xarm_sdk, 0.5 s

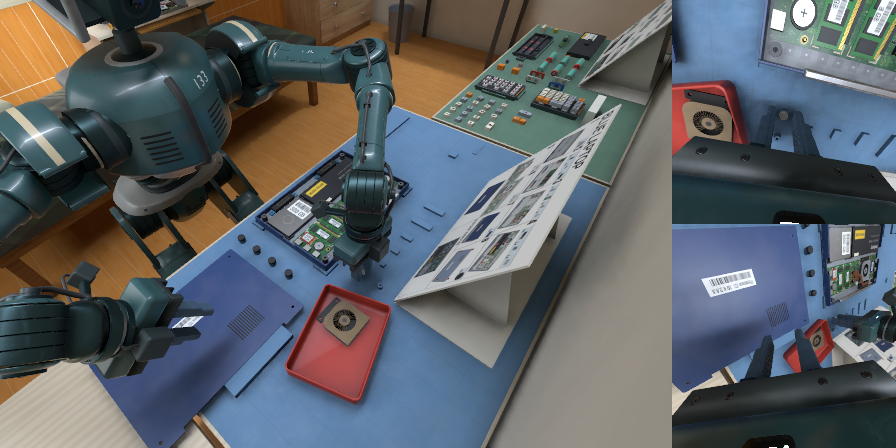R 427 -230 125, 1 57 -82, 0 82 57, 31. L 523 47 23, -1 0 -100, 1 100 0, 24. Base. Camera 737 -261 594, -43 49 -76, 77 64 -3
right.set_servo_cartesian([427.0, -230.1, 124.5, 144.9, 0.2, 179.7])
right.set_gripper_position(236)
left.set_servo_cartesian([523.3, 46.9, 22.6, -179.9, -0.4, 179.4])
left.set_gripper_position(183)
base.move(0.0, 0.0, 0.0)

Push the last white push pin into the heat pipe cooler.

right.set_servo_cartesian([427.0, -230.2, 124.4, 144.9, 0.2, 179.7])
left.set_servo_cartesian([524.3, 46.7, 23.6, -179.9, -0.4, 179.4])
left.set_gripper_position(0)
